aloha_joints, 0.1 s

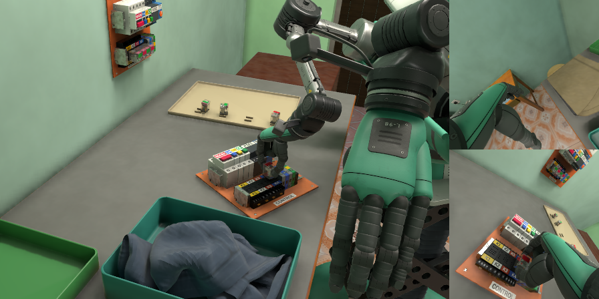R joints 122 2 -107 101 87 -102 150, 437 40 69, 2 2 -100, 58 -81 0, 13, tips 16 27 124, 15 65 125, 7 45 63, -10 43 56, -22 42 51. L joints 130 78 -80 86 55 -111 55, 471 577 326, -1 1 -100, -42 -91 -1, 96, tips 15 12 123, 21 -106 124, 4 -106 125, -13 -107 122, -28 -104 102. Torso joints 168. Base. Camera 641 903 628, -9 -86 -50, -100 8 4
[2.272, 1.360, -1.401, 1.494, 0.957, -1.930, 0.961, 1.00, 0.015, 0.012, 0.123, 0.021, -0.106, 0.124, 0.004, -0.106, 0.125, -0.013, -0.107, 0.122, -0.028, -0.104, 0.102, 2.130, 0.027, -1.876, 1.769, 1.512, -1.776, 2.620, 0.13, 0.016, 0.027, 0.124, 0.015, 0.065, 0.125, 0.007, 0.045, 0.063, -0.010, 0.043, 0.056, -0.022, 0.042, 0.051, 0.168, 0.000, 0.000, 0.000]

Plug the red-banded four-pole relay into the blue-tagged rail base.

[2.272, 1.360, -1.401, 1.494, 0.957, -1.929, 0.960, 1.00, 0.015, 0.012, 0.123, 0.021, -0.106, 0.124, 0.004, -0.106, 0.125, -0.013, -0.107, 0.122, -0.028, -0.104, 0.102, 2.127, 0.020, -1.875, 1.767, 1.513, -1.777, 2.625, 0.00, 0.016, 0.035, 0.122, 0.016, 0.055, 0.122, 0.007, 0.045, 0.063, -0.011, 0.043, 0.055, -0.021, 0.041, 0.051, 0.168, 0.000, 0.000, 0.000]
